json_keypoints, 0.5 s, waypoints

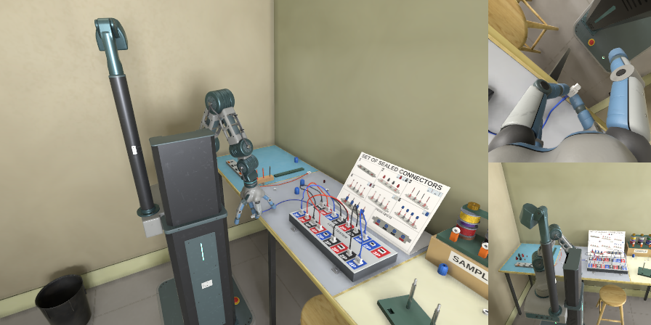R -121 -289 11, 0 -11 -99, 100 0 0, 7, tips 0 -13 157, 97 0 156, 0 13 156, -98 0 156. Base. Camera -1062 148 731, 84 -35 -40, -41 -91 -5
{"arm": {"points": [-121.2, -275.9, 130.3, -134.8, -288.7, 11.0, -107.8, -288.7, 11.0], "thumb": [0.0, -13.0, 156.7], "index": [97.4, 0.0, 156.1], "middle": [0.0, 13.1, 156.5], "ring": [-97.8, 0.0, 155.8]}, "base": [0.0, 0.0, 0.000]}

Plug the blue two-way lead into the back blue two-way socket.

{"arm": {"points": [-121.2, -276.1, 130.5, -131.4, -288.8, 11.2, -111.4, -288.8, 11.1], "thumb": [0.0, -2.7, 151.4], "index": [97.1, 0.0, 156.2], "middle": [0.0, -4.6, 146.5], "ring": [-98.2, 0.0, 155.8]}}
